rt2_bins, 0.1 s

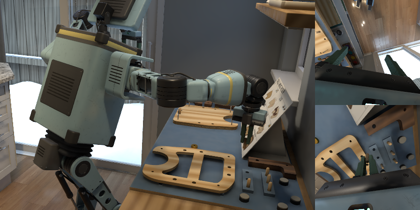R 198 -705 142, 0 0 -100, 26 -97 0, 10. L 404 154 312, 0 0 -100, 0 100 0, 110. Base. Camera -834 -1191 638, 70 63 -33, 68 -73 5

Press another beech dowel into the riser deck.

0 141 147 128 128 128 128 255 128 128 128 128 128 128 0 128 128 128
